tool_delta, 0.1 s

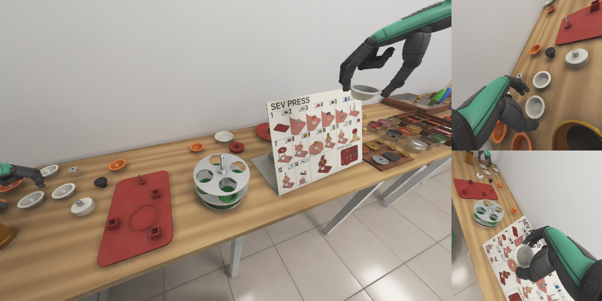R 302 102 336, 0 100 1, -82 -1 58, 53, tips 15 12 124, 24 79 126, 6 80 125, -10 40 62, -22 40 56. L -608 385 263, 1 100 2, -43 2 -90, 65, tips 15 -7 124, 24 -87 125, 6 -87 125, -10 -40 66, -22 -39 60. Base. Head 0 32. Camera 437, 0 64 77, 100 0 0

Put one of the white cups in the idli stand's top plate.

R500500500500500500485t500503500i500498500m500499499r500500500l500500500 L500500505t500500500i500500500m500500500r500500500l500500500 B500500500
